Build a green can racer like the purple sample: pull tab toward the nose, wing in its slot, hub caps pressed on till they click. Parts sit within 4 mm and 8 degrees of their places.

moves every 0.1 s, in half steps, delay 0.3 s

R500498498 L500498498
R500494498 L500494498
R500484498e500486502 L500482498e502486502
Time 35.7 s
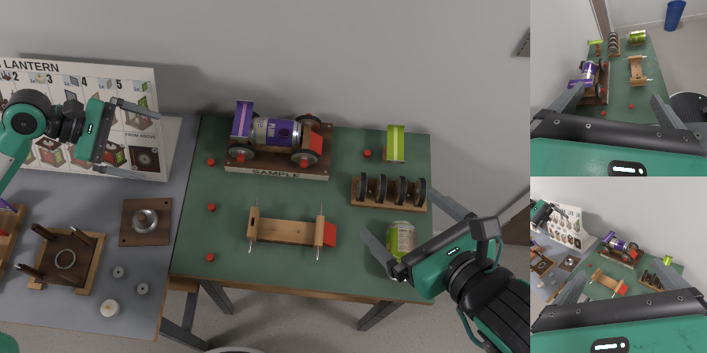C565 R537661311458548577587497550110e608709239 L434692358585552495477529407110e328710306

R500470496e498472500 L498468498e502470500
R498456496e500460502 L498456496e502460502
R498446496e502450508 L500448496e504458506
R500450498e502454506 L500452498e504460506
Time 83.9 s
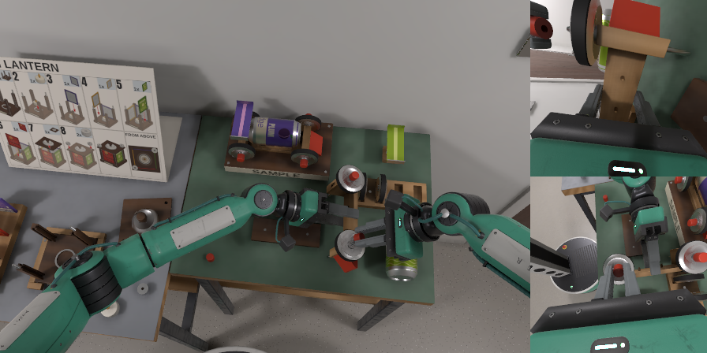C565 R532722320434575505508499600017e614640245 L534746339594534491466594503052e404711297

L498496498
hold
hold
hold
hold
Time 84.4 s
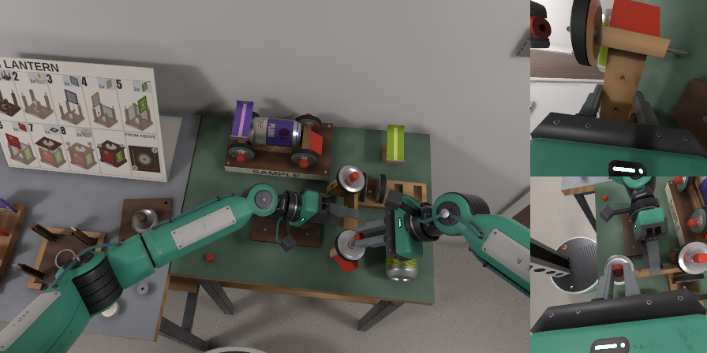C565 R532722320434575505508499600017e614640245 L534747339593534491466594503052e404711297

hold
R498504496499500484500
R498508494496500466500
R496510494496500456500
R498512494497500454500
R498512496498502466500
R498508500501502484500
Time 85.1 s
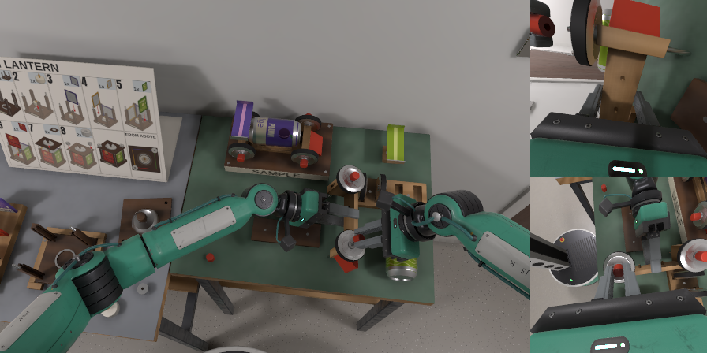C565 R532723319443582504507500600017e614642247 L534747339593534491466594503052e404711297

R496508498
R494508498
R494506498
R496504498
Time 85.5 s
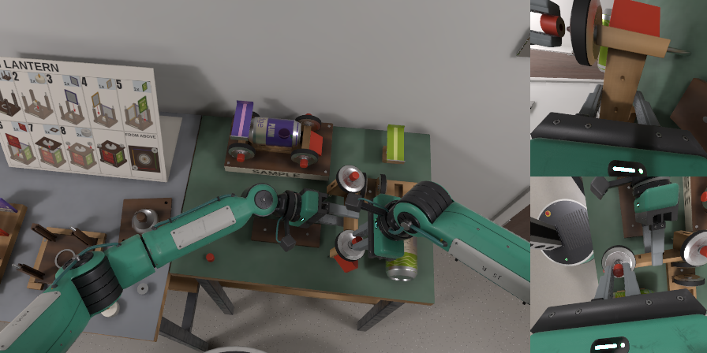C565 R532726319465594504508499600017e613649251 L534747339594534491466594502052e404711297

hold
hold
hold
R498500498
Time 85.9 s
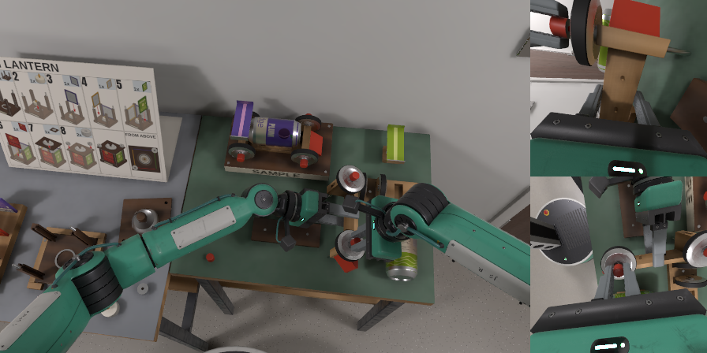C565 R531728319465594504508499600017e613651252 L534747339593534491466594503052e404711297

R496502498
R494506498
R494508498
R496508498
R494510498
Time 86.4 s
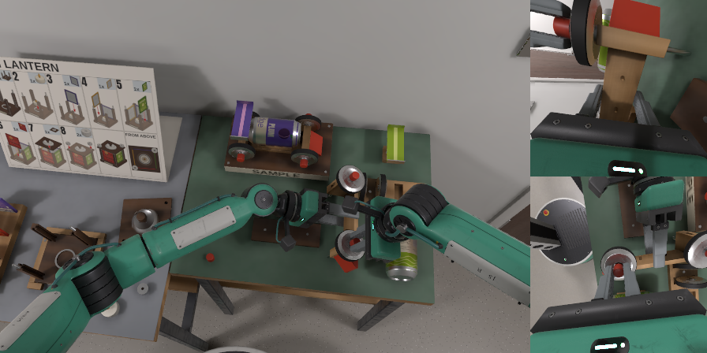C565 R531728319465594504508499600017e613651252 L534747339593534491466594503052e404711297

R494514500
R492518500
R490522499
R490524499
